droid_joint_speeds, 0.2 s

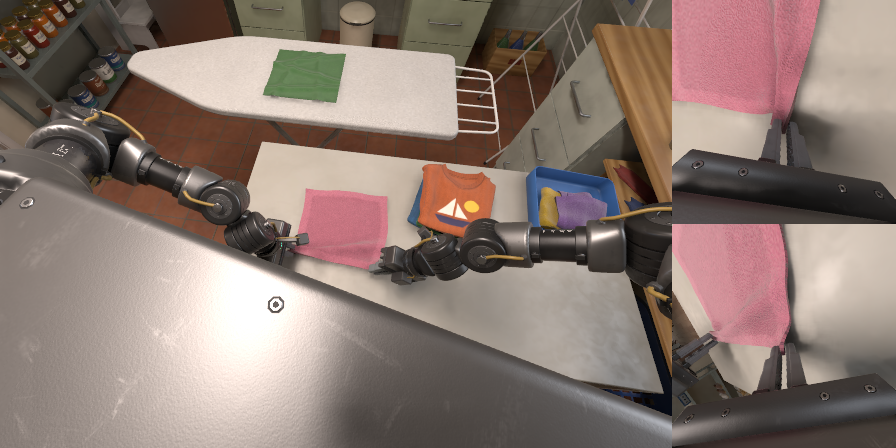R joints 66 17 -125 99 -17 -13 -32, 352 7 805, -9 57 -82, 13 -81 -58, 8. L joints 49 49 -107 122 -33 -56 51, 320 238 805, 27 -14 -95, -96 -15 -25, 9. Torso joints 855. Base. Camera 108 22 1529, 41 16 -90, 36 -93 0

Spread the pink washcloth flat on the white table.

[0.02, 0.04, 0.00, 0.06, 0.00, -0.02, 0.00, 0.80, -0.04, 0.04, 0.00, 0.04, 0.09, -0.03, -0.09, 0.80, 0.000, 0.000, 0.000, 0.00]
